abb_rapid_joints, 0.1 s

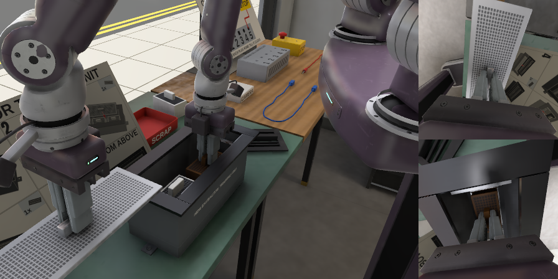R joints -30 43 26 101 -1 10 -37, 363 -13 96, -1 -1 -100, -93 37 0, 12. L joints 18 39 18 85 0 38 -129, 491 326 210, 1 0 -100, 93 -37 1, 11. Torso joints 821. Base. Camera 280 647 549, 11 -84 -52, -99 -15 4
T_ROB_R: MoveAbsJ [-30.3,43.5,26.3,100.6,-0.9,10.0,-37.0], vmax, fine, tool0;
T_ROB_R: g_MoveTo 11.6;
T_ROB_L: MoveAbsJ [17.6,39.0,18.0,84.6,0.1,37.8,-129.2], vmax, fine, tool0;
T_ROB_L: g_MoveTo 11.5;
Set_torso [820.6];
Set_base [0.0,0.0,0.0];

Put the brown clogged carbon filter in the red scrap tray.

T_ROB_R: MoveAbsJ [-30.3,41.6,26.0,101.9,-0.9,10.9,-37.0], vmax, fine, tool0;
T_ROB_R: g_MoveTo 0.0;
T_ROB_L: MoveAbsJ [17.6,38.8,18.0,84.7,0.1,37.8,-129.2], vmax, fine, tool0;
T_ROB_L: g_MoveTo 0.0;
Set_base [0.1,0.0,0.0];
